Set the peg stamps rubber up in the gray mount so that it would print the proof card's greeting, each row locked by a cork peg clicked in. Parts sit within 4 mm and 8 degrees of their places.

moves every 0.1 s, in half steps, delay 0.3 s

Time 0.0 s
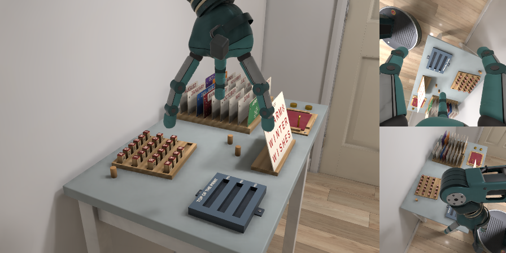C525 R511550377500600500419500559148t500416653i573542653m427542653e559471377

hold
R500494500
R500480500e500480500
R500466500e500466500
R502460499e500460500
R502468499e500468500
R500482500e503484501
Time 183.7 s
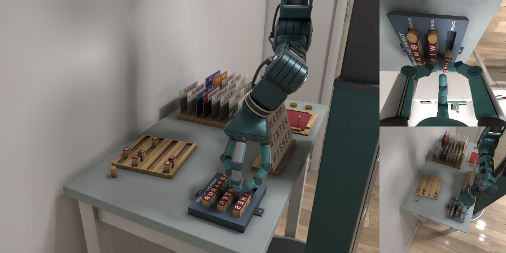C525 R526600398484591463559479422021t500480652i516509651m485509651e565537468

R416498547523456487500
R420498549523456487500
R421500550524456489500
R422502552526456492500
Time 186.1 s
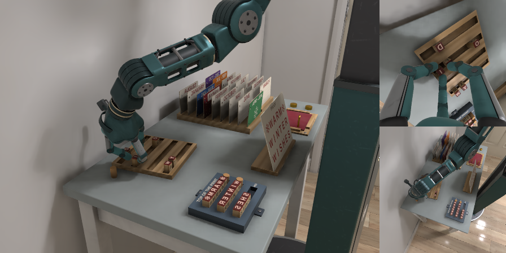C525 R464606441515591538597480510024t500480652i517510652m483510652e527525449

Rt500502500i497498499m503498499
hold
Rt500502499
Rt500502499
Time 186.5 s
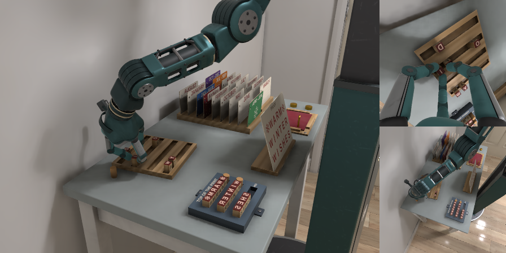C525 R464606441515591538597480510019t500482652i515509651m485509652e527525449

hold
Rt500502499m503498499
Ri500500501
R501500502
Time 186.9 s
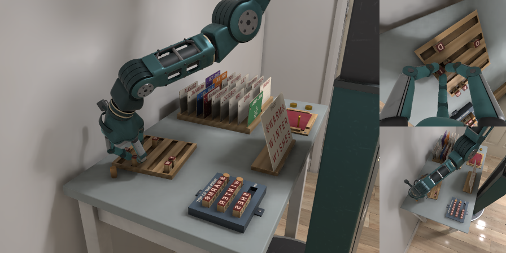C525 R464606441515591538597480510017t500482652i513508651m485509652e527525449

R501490502
R500480500
R500466500i499499499m502498499
R503458498
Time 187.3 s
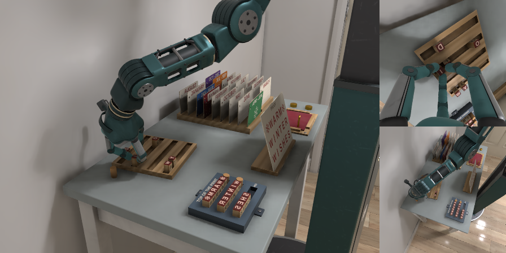C525 R464606441515591538597480510016t500483652i513508651m485508652e527525449

R519468489
R541482475502502499500
R572488457502504499500
R597490443502506499500
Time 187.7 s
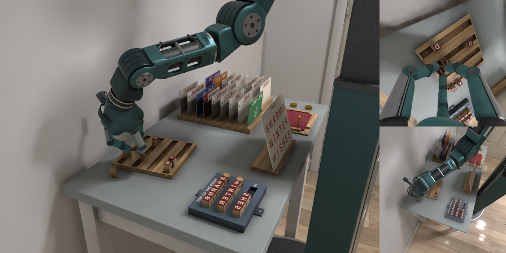C525 R465599441515592537598480510016t500483652i512507651m485508652e530527451

R609492437503506501500
R611494436503506501500
R611498436502506499500m502497499
R608500435501506497500
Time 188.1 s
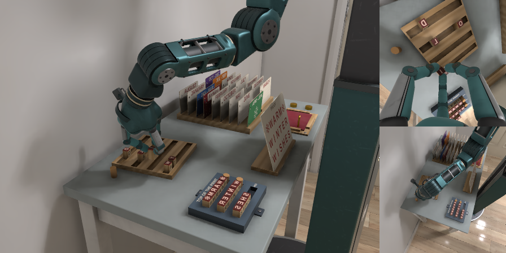C525 R479596432516591538598480507016t500483652i512507651m485508652e540531450

R608502435501506497500
R607504436502508499500m502497499
R602506440m502497499
R590506445501506497500m502497499
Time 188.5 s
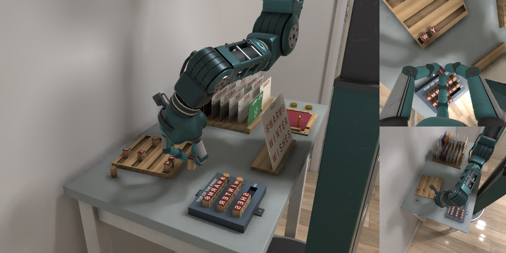C525 R504595418517591538598480503016t500483652i512507651m485508652e551533449

R565508461m502497499
R539508476m502497499
R518506488500502500500m502497498
Rm502497498
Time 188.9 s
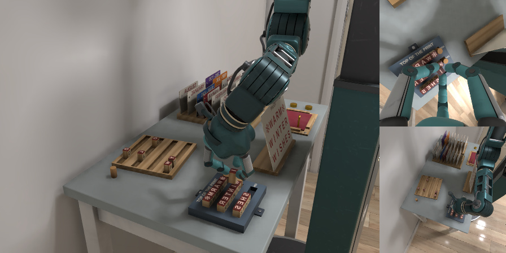C525 R526596405519590539598480499016t500483652i512507651m485508652e556532444

R500500500499500498500m502497498
Rm502497499
Rm502497499
R500502500m502497499
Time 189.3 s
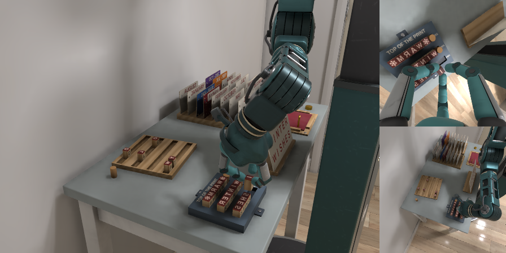C525 R531597402519590539598481497016t500483652i512507651m486508652e557532441

R501512502m502497499
R501522502500502500500m502497499
R501522502m502497499
R500518500m502497499
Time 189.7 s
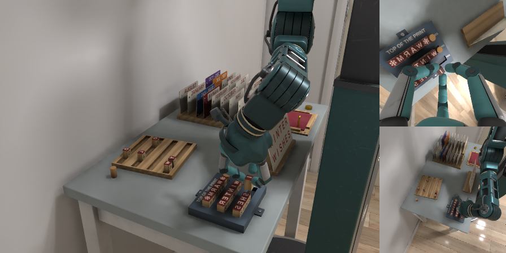C525 R531598402520590538598480497016t500483652i512507651m486508652e557532442

R500514500m502497499
R500512500m502497499
R500512500m502496499
R499512498m502496499
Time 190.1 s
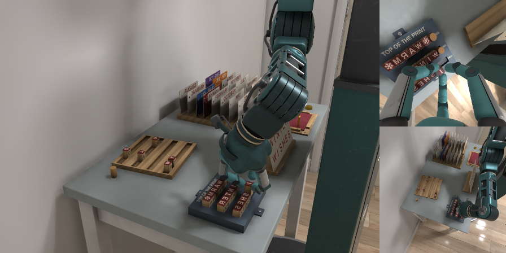C525 R532602402520590538598480496016t500483652i512507651m485508652e557531441

R498508497m502496499
R498504497m502496498
R499502498m502496498
Rm502496498
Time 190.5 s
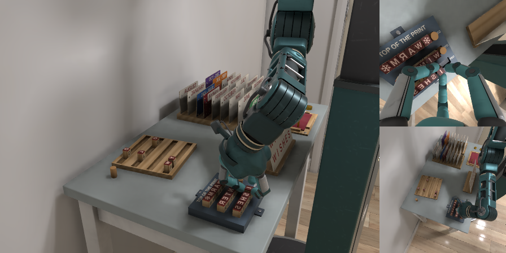C525 R532605402520590538598480496016t500483652i512507651m486508652e557531440

Rm502496499
Rm502496499
Rt500502500m501497499
Rt500501500m501499499
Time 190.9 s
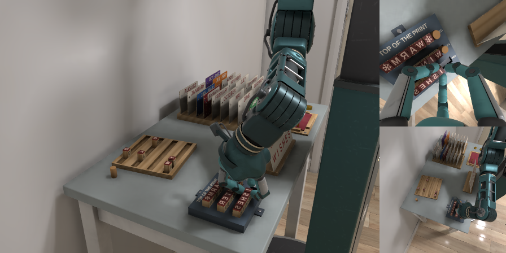C525 R531605402520590538598480496015t500483652i512507651m486508652e556531439

Rt500499500m499500500
Rt500498500i501501500
Ri502501500m499500500
hold
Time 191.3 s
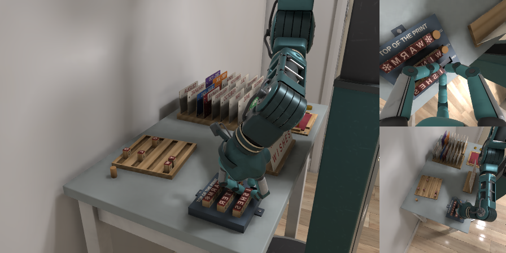C525 R531605402520590538598480497016t500483652i512507651m486508652e556531439

Rt500497500i502501500m499501499
R500500500
R502498499t500496500m499501500
R502494499
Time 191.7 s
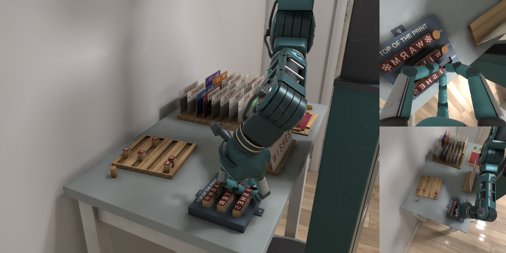C525 R531605402520590538598480496018t500482652i513508651m484509652e556531439

R500488500
R500480500t500500501i502501500
R498474501i503502502m499500501
R485478510500498500500t500501500i500500501m502499500
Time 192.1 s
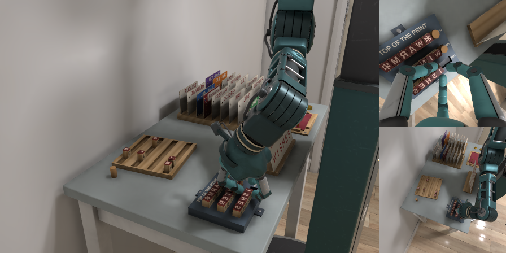C525 R532605401520590538598480496022t500478651i515508651m483510652e557531439

R468486524t500502499i498499500m504498499
R440490543500496500500t500501500i501501501m499500500
R418494557498492501500
R408496564497492499500
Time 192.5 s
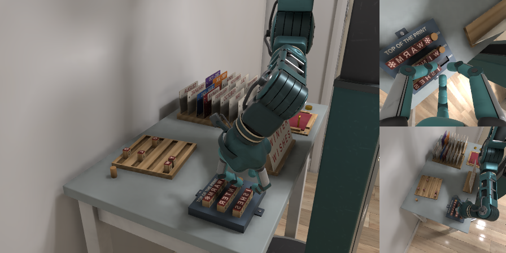C525 R531600402520590538598480497024t500478652i517510651m482510652e557532441

R407500567500492500500
R408502564498492501500
R410504563498492501500
R415508559498492501500
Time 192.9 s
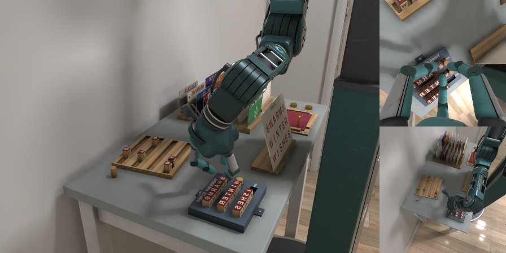C525 R514599413519591538598479501024t500479652i517510653m482510652e554533448

R425510553498492501500
R446510538
R465510523501496502500
R484506508
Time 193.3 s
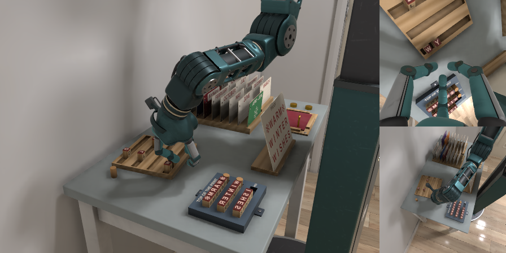C525 R494599427517591537598479507025t500479652i518510653m482510652e548533452

hold
hold
hold
R501510502
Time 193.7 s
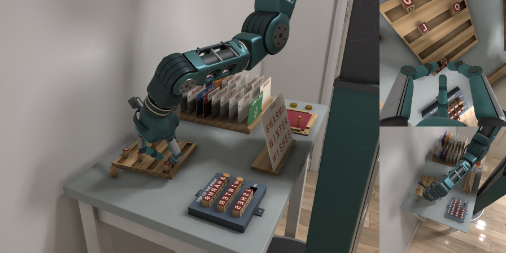C525 R486601433516591538597479510025t500479652i518510653m482510652e545533453

R503520501
R503520501
R500516500
R500510500
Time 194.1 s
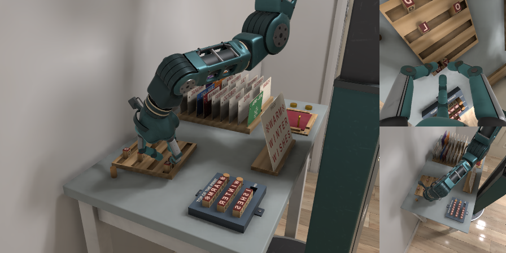C525 R486602433515591538597480510025t500479652i518510653m482510652e545533453

R499504498t500502500i497498500m502499500
R499502498i497498499m502499499
Rt500503499i495497498m504497498
Rt500501500i499499499m501500500
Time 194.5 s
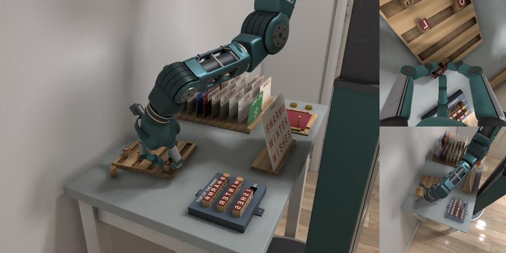C525 R486606433515591538597479510025t500479652i518510653m482510652e544532453

Rt500502499i495497498m503498499
hold
Rt500502499
Ri498499499
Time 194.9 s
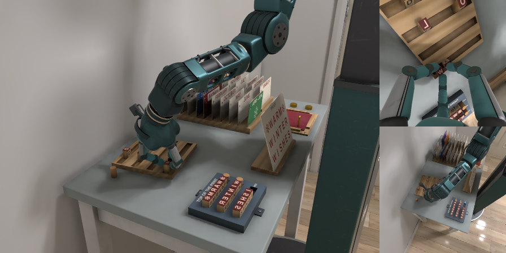C525 R486606433515591538597479510019t500482652i515509652m485509651e544532452

Ri499500500
hold
Ri501500501m502498499
R501500502m502498499
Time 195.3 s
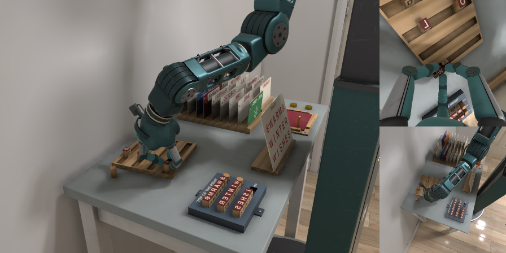C525 R486606433515591538597480510016t500482652i512507651m485509651e544532452

R501492502m502498499
R501480502m502498499
R500466500i498499499m502498499
R503458501m502498499
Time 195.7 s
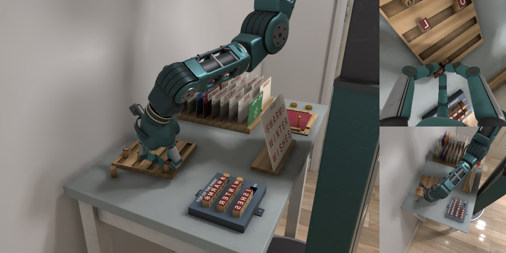C525 R486606433515591538597480510017t500482652i513507651m485509651e544532452

R518466491m501498499
R537480480500502500500
R562488463502506499500
R585490451502508499500
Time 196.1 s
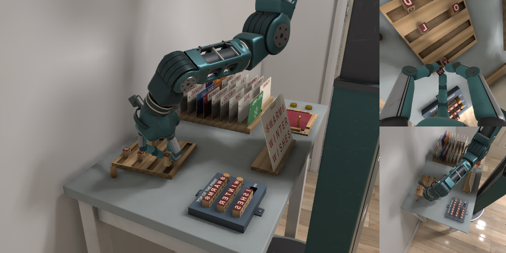C525 R486599433515591538597480510016t500482652i512507651m485508651e546533454

R595494444502508499500
R596496446502508499500
R594500447502508499500
R593502445502508499500
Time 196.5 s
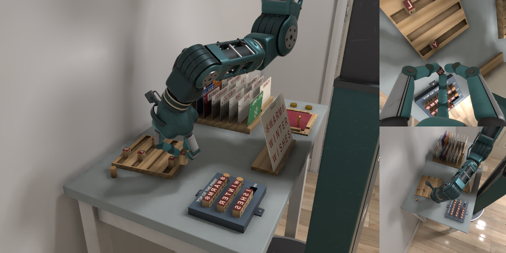C525 R496596427516591538598480508015t500482652i512507650m485508651e551534453

R588506448502508496500
R579508452501506497500
R559508466501504497500
R534508479501504497500
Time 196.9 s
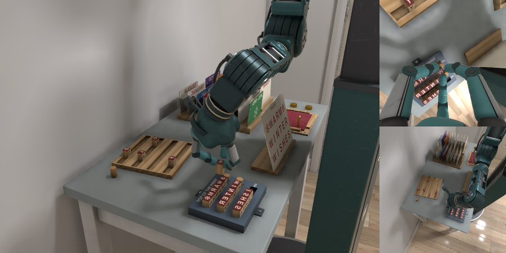C525 R520595414518591538598480501015t500482652i511507650m485508651e557534450

R514506493m501498499
R503502498m501498499
Rm501498499
Rm501498499
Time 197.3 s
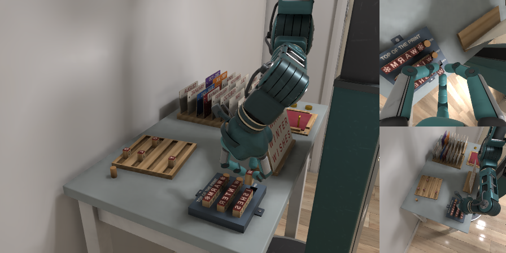C525 R533597406520590539598479497015t500482652i511507650m485508651e559533446

R500502500m501498500
R501512502m501498500
R501522502500502500500m501498500
R499522503m502497499
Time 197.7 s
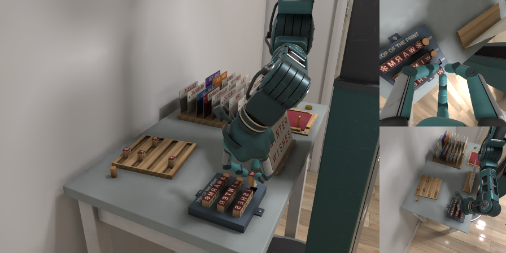C525 R534597406521590538598478497015t500482652i511507650m485508651e559533446

R498516501m502497499
R500514500m502497499
R502512499m501498499
R502512499m501498499
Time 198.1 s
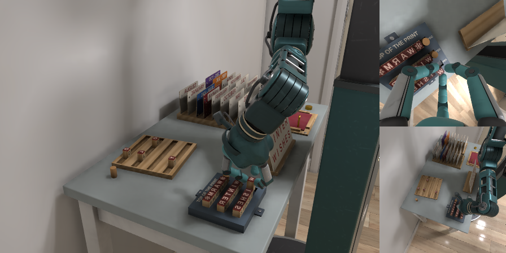C525 R534601406521590538598478496015t500482652i511507650m485508652e558533445

R500512500m501498499
R498508497m501497499
R497506495m501497499
Rm501497499
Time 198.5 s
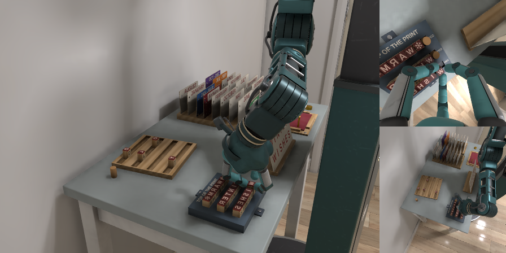C525 R534604406521590538598478496015t500482652i511507650m485508651e558533444

Rm501497499
Rt500502500m501497499
Rm501497499
Rm501498499
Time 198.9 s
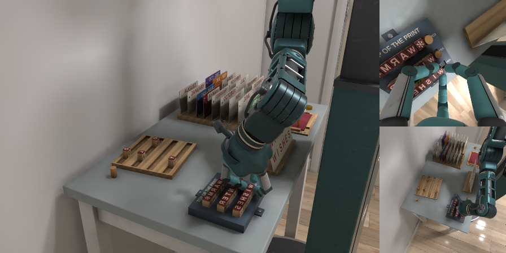C525 R533605405521590538598478496015t500482651i511507650m485508651e558532443

Rt500500499m500499500
Rt500499499i501500500m499500500
Rt500498500i501501500
Rt500499500i501500500
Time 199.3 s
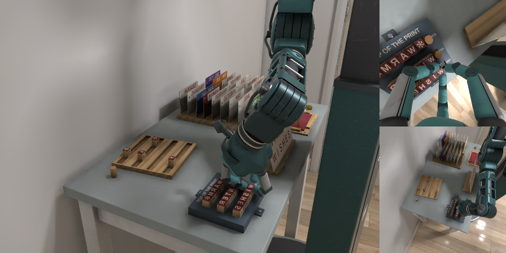C525 R533605405521590538598478496015t500483652i511507650m485509651e558532443

R500498500i501501500
R500496500t500497500i502501500m498501500
R502494499
R502488499
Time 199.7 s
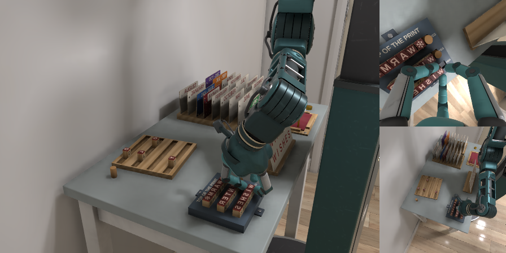C525 R533605405521590538598478496017t500482651i512507650m484509652e558532443

R502480499i503502501
R498474501t500500501i504502502m499501501
R481478508497502502500t500499501i504503502
R459484515495504503500m498501501
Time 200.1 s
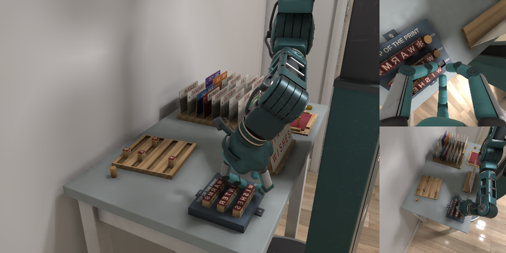C525 R534603405521590538598478496022t500479651i514508650m483510652e558533444

R427486524490508507500i502501500
R398486532487512509500
R388490538485514510500
R386494538485514510500
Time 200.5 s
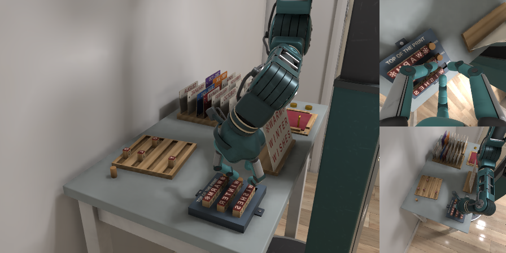C525 R527599407521592535598480495026t500478652i518510652m481511653e557533446

R386498538486512512500
R386498538487512513500
R387502537487514513500
R386504535486514514500
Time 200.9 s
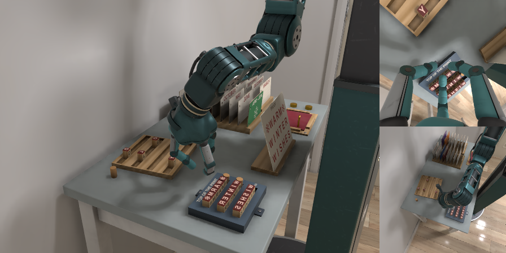C525 R503597415517596522598485486027t500478652i519511652m481511653e552534451

R386506535486512514500
R387508537486512514500
R395512534487512513500
R406514529489512512500
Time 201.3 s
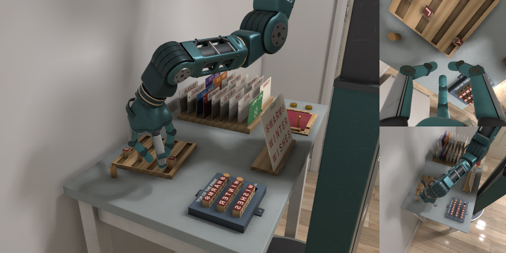C525 R478598423510599510597493477027t500478652i519511652m481511653e543532452

R431514519492508510500
R460512512496504508500
R482512505
R496512501
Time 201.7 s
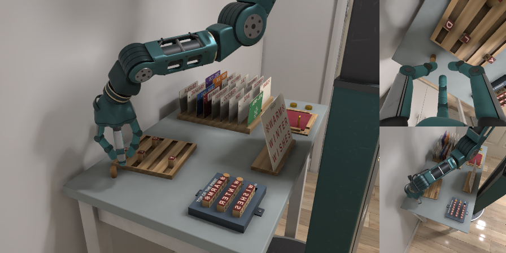C525 R456600430502600501595498469027t500478652i519511652m481511653e531527452

hold
R500502500500502500500
hold
R500500500
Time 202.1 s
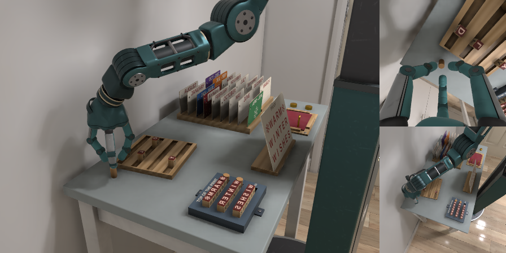C525 R452603431500600500595500468027t500478652i519511652m481511653e526525451

R502502499
R500514500
R498524501
R498524501
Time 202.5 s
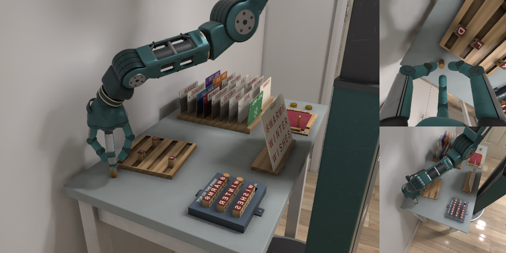C525 R452603431500600500595500468027t500478652i519511652m481511653e526525451

R498516501
R500510500
R500504500t500502500i498499500m503498499
R500502500t500505500i497498500m505497499
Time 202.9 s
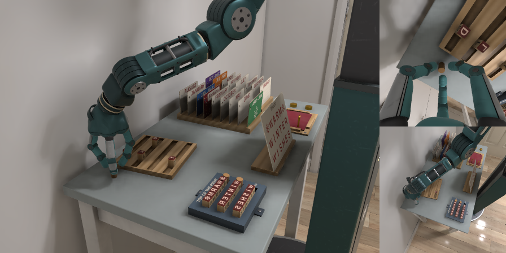C525 R452608431500600500595500468027t500478652i519511652m481511653e524523450

Rm505497500
Rt500505500i496498500m504498500
Rt500505500i496498500m504498500
hold
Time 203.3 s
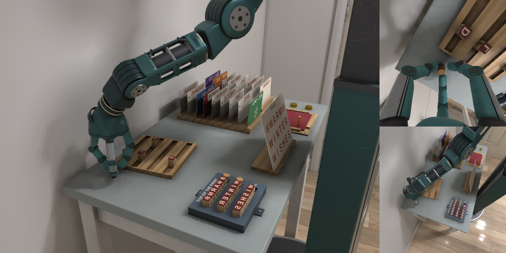C525 R452609431500600500595500468022t500481652i517510652m484509652e523523450

Rt500501500m501500500
Rt500508496i491495495m511494494
Rt500516491i481489488m521488486
Rt500523486i475485480m529484478
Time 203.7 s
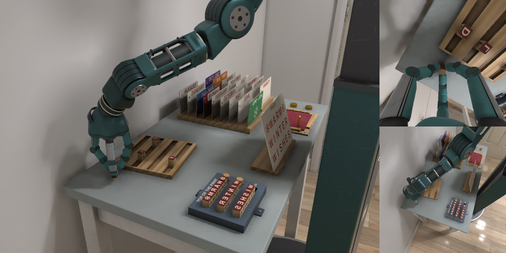C525 R452609431500600500595500468014t500485653i513508652m486508653e523523450

Rt500519488i480488485m525486482
Rt500516491i483490489m522487486
Ri484491489
Rm522487485
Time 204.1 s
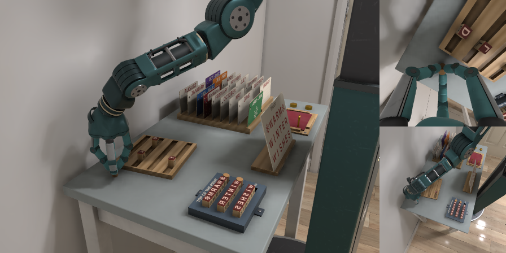C525 R452609431500600500595500468009t500487652i510506650m488507652e523523450

hold
R500498500
R500488500
R500474500
R502458499
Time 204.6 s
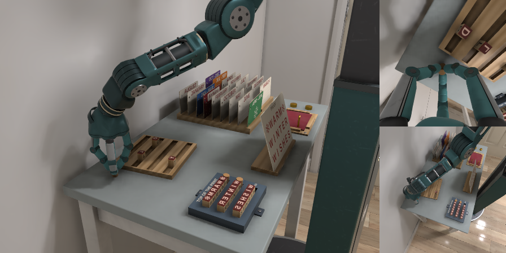C525 R452609431500600500595500468009t500487651i510506650m488507652e523523450

R506450501
R521462496500496500500
R545480489500494500500t500519489i481489487m525485482
R578490480498490501500t500521487i478488484m527484479
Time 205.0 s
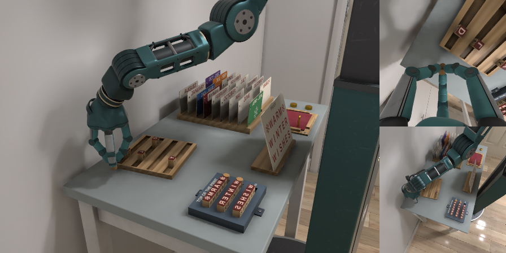C525 R452603431500600500595500468009t500487651i510506650m488507652e526525451

R602494473498488501500t500523485i475486481m530482476
R615496471498486501500m530482476
R618496472497486502500i476486481m530482476
R617498470497486502500m530482476
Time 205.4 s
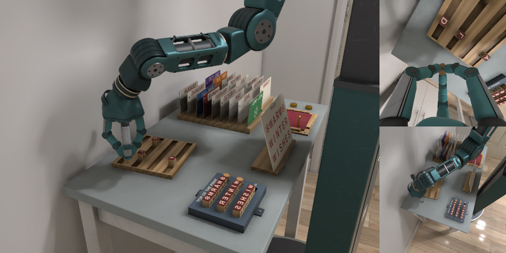C525 R465597427499600499596501473009t500487651i510505650m488507651e537530454

R614500470498486501500
R614502470497486499500
R615504471497486499500
R617506470497486499500
